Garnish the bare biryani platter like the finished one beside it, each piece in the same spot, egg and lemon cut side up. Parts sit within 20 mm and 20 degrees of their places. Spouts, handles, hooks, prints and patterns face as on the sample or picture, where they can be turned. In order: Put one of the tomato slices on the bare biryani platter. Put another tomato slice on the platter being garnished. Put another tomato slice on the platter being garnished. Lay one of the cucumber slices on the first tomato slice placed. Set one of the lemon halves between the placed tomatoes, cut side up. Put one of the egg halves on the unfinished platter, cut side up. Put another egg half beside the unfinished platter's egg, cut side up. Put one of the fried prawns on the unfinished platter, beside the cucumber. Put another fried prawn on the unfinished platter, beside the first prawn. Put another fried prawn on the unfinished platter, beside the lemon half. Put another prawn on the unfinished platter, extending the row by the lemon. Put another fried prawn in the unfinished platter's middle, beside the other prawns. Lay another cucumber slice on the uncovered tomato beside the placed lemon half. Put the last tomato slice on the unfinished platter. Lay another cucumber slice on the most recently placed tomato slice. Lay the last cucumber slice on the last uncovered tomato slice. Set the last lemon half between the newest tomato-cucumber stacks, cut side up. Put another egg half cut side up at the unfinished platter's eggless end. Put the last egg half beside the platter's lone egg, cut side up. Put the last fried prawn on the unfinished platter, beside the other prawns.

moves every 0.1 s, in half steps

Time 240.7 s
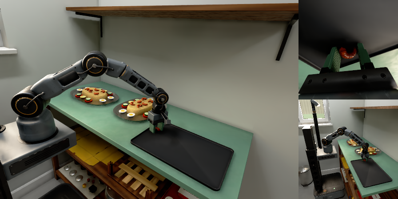C521 R519616445500600500418500443043e445528428

hold
R500500500500500500497
hold
R500500500500500500497
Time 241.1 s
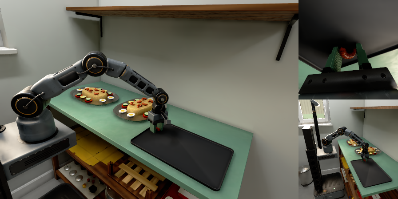C521 R519616445500600500418500443036e445529428

R500500500
hold
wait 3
R500482500
R497460503
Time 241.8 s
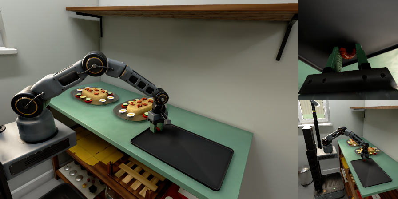C521 R519615445499600500418500443035e445528428

R487434514
R471424528500498500500
R448428551500496500500
R429446572500496500500
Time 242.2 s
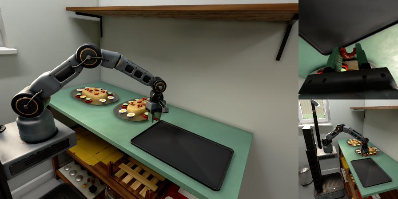C521 R515602449500600500418500442035e438519429

R416468584500496500500
R412484588500494500500
R410494589500494500500
R411498591500494500500
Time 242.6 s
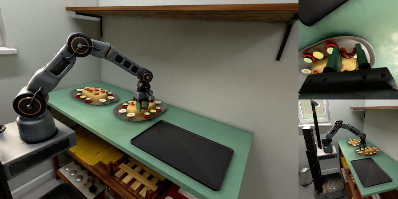C521 R495596468501600500421500439035e426510435

R412500588501494502500
R412500588501494502500
R412500588501494502500
R410502589500494500500
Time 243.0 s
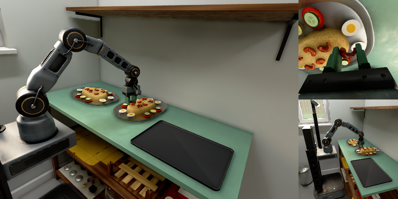C521 R477596487500600500424500435035e417507441

R412500588500494500500
R412500588500492500500
R412500588501492502500
R412500588501494502500
